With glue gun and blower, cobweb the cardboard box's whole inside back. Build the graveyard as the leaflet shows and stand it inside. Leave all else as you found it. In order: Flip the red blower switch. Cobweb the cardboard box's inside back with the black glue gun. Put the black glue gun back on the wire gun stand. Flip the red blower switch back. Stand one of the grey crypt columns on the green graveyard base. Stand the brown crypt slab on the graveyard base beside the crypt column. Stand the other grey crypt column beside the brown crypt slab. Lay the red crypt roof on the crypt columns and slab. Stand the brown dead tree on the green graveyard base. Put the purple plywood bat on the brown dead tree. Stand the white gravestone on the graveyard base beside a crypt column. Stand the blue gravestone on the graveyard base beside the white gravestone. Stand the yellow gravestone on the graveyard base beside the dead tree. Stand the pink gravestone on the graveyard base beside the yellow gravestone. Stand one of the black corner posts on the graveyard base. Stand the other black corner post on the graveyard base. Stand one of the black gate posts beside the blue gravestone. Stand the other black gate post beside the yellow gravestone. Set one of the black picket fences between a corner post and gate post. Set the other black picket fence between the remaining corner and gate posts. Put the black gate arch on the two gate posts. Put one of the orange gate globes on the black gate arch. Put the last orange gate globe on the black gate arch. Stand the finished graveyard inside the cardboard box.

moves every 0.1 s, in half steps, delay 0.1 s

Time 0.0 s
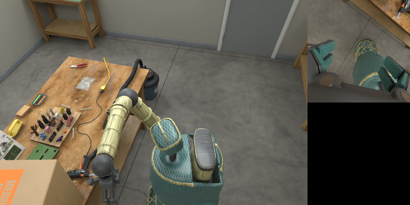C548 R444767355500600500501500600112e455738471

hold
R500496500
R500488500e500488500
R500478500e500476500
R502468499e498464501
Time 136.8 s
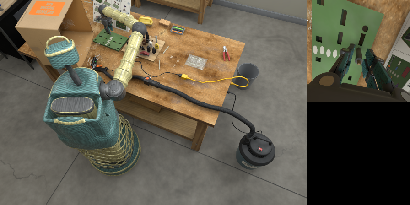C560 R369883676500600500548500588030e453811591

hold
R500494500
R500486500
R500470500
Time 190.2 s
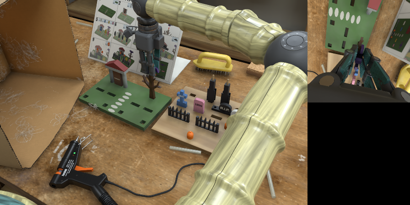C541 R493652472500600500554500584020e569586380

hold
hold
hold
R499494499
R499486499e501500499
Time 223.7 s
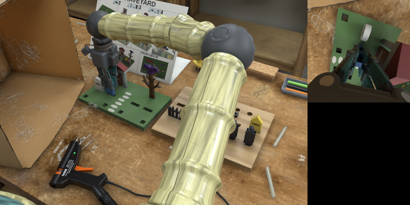C541 R454671479500600500555500584010e539590398

R497504494
R500506494
R501506493
R503504494
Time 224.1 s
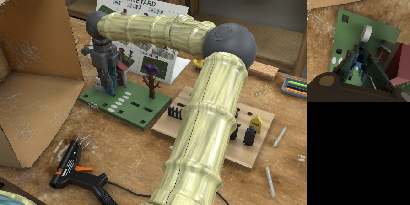C541 R453671479499600502554499584011e540590397

R506506497
hold
R501504501
R497504503
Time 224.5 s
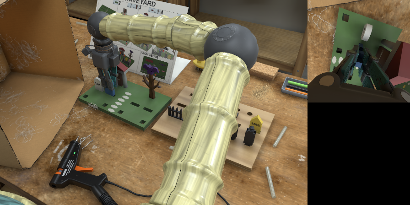C541 R454671479499600501554500584011e541590397

hold
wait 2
R500508503
R501510501501502499500
R501514501
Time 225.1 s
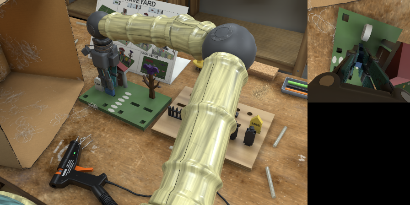C541 R454671479499600500554500584010e540590398

R500520503
R500502503500500500500
hold
hold
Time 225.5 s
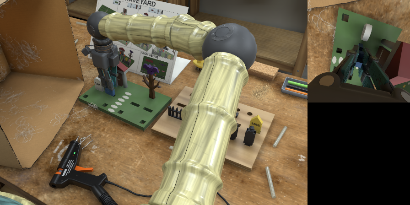C541 R454671479499600501555500584011e540589397

hold
hold
hold
hold
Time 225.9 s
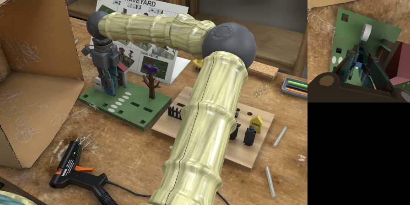C541 R454671479500600501555500584010e540589397

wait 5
R500498500499500499500
R500494500
R500490500500500497500
R500488500497500494500
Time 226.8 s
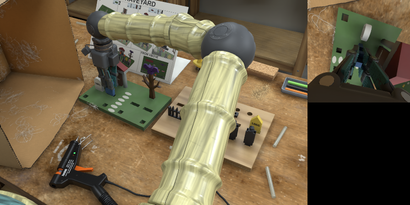C541 R454671479500600500555500584011e539589397

R500492500496500493500
R499496501494500492500
R499498499494500492500
R499498499497500494500
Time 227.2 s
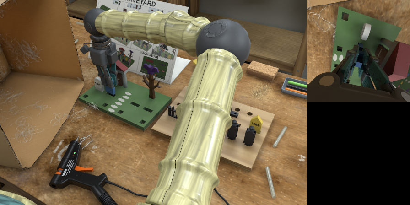C541 R454669479506600497555500584011e534587399

hold
hold
hold
hold
hold
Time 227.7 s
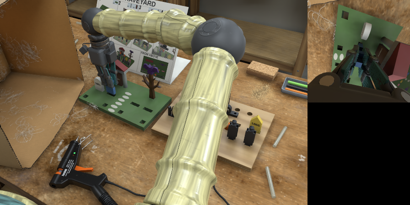C541 R454669479507600496555499584011e534587399

R500504500
R500508500
R499510499
R499510499
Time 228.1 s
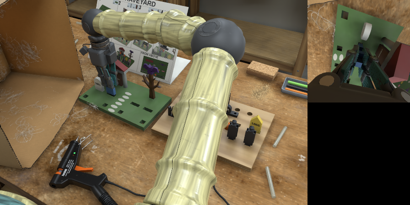C541 R454670479507600496555499584011e534587399

R500510500
R500512500e502512504
R500512500
R500512500
